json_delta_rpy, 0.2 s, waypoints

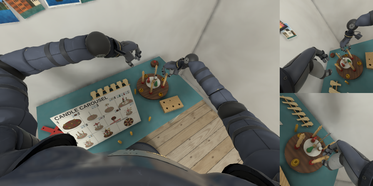R 658 -103 176, 4 -2 -100, 58 81 1, 11, tips 15 33 124, 23 58 125, 7 60 126, -10 41 62, -22 39 56. L 520 100 397, 21 -15 -97, -88 40 -25, 30, tips 15 -24 125, 24 -69 126, 6 -69 126, -10 -40 66, -21 -39 59. Base. Camera 118 11 753, 52 8 -85, 15 -99 0

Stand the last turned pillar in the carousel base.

{"right": {"position": {"x": 0.0, "y": 0.0, "z": -4.0}, "rotation": {"roll": 0.4, "pitch": 0.6, "yaw": -0.6}, "grip": 0.00, "thumb": {"thumb_x": 0.1, "thumb_y": 3.4, "thumb_z": -0.9}, "index": {"index_x": -0.3, "index_y": -1.1, "index_z": -0.3}, "middle": {"middle_x": -0.1, "middle_y": -1.7, "middle_z": -0.6}, "ring": {"ring_x": -0.1, "ring_y": 0.1, "ring_z": -0.1}, "little": {"little_x": 0.2, "little_y": 0.0, "little_z": -0.1}}, "left": {"position": {"x": -0.9, "y": 0.8, "z": -0.6}, "thumb": {"thumb_x": 0.2, "thumb_y": 0.7, "thumb_z": 0.0}, "ring": {"ring_x": 0.0, "ring_y": -0.2, "ring_z": -0.4}, "little": {"little_x": 0.3, "little_y": 0.0, "little_z": 0.0}}}
